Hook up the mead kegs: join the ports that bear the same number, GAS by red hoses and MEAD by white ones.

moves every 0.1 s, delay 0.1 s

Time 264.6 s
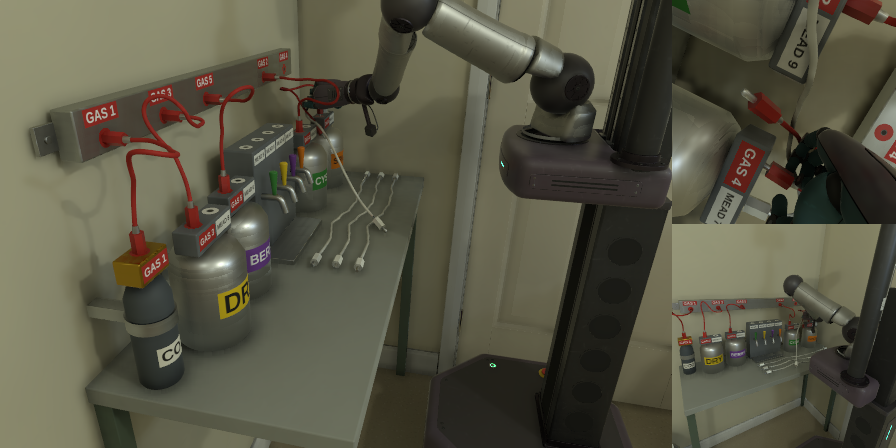C524 R490566604474527593404500473014t518527607i517569607m506544575r490540566l479539558e532501492

R500493497i500501501
R500493496i500500501
R500494494i500499501
R500496494i500498501
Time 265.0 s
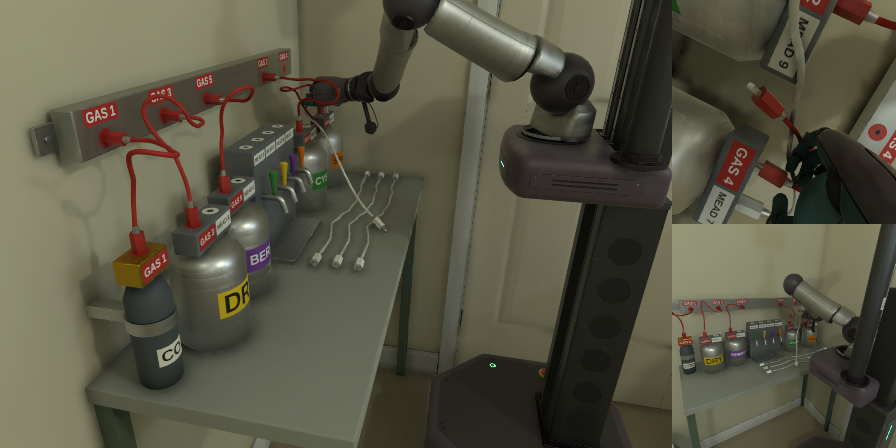C524 R490564603474526593404500473014t518528607i517569607m506544578r490540566l478540559e533499491

R499497495m500500498
Ri500498501
Ri500499500m500499498
Ri500499500m500500498
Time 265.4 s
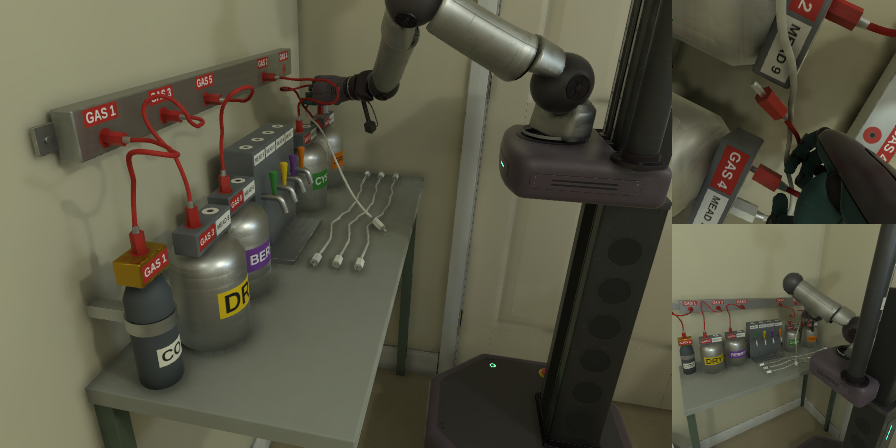C524 R490564602474526593404500473012t518528607i517567608m506544576r490540566l478540559e534498489

hold
Rm500500499
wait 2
R502500501
R503499501i500500499
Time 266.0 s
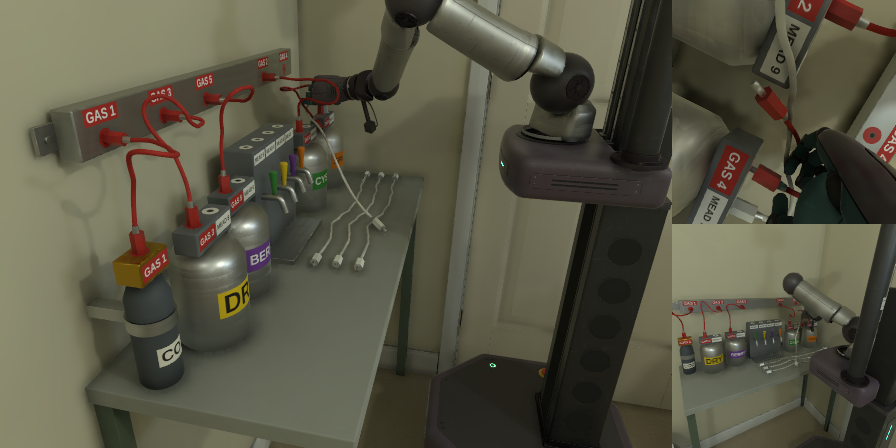C524 R490564601474526593404500473012t517528607i517566608m506544574r490540566l478540559e534498489

R504499501
R504499501
hold
hold
